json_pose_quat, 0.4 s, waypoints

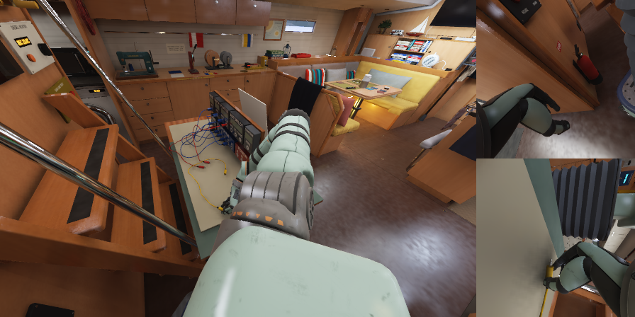R 190 -433 845, 63 24 -74, -36 93 0, 8, tips 12 26 104, 13 55 105, 6 37 55. L 130 338 590, 0 0 -100, -99 17 0, 13, tips 13 -21 105, 13 -57 105, 5 -37 62. Base. Head -72 40. Camera 38 -82 1471, 20 -73 -66, -95 -30 4
{"right": {"position": [0.190, -0.433, 0.845], "rotation": [0.354, -0.173, 0.917, 0.067], "gripper": 0.008, "thumb": [0.012, 0.026, 0.104], "index": [0.013, 0.055, 0.105], "middle": [0.006, 0.037, 0.055]}, "left": {"position": [0.130, 0.338, 0.590], "rotation": [0.000, -0.643, 0.766, -0.001], "gripper": 0.013, "thumb": [0.013, -0.021, 0.105], "index": [0.013, -0.057, 0.105], "middle": [0.005, -0.037, 0.062]}, "base": [0.000, 0.000, 0.000], "head": [-1.264, 0.703]}

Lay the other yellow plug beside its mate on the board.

{"right": {"position": [0.190, -0.432, 0.850], "rotation": [0.351, -0.172, 0.918, 0.065], "gripper": 0.010, "thumb": [0.013, 0.023, 0.104], "middle": [0.005, 0.036, 0.059]}, "left": {"rotation": [0.000, -0.647, 0.763, 0.002], "gripper": 0.014, "index": [0.014, -0.058, 0.105], "middle": [0.005, -0.037, 0.063]}}
